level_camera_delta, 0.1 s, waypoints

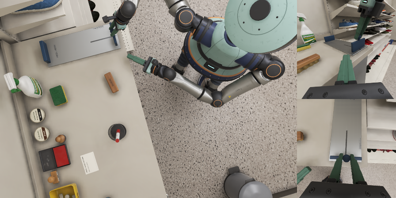R -172 1210 461, -43 90 -8, -23 -2 97, 23. L -83 1248 340, -89 14 44, 45 0 89, 0. Camera 1289, 1 100 9, 100 -1 0

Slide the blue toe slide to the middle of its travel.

R517500482500501500477 L501499499
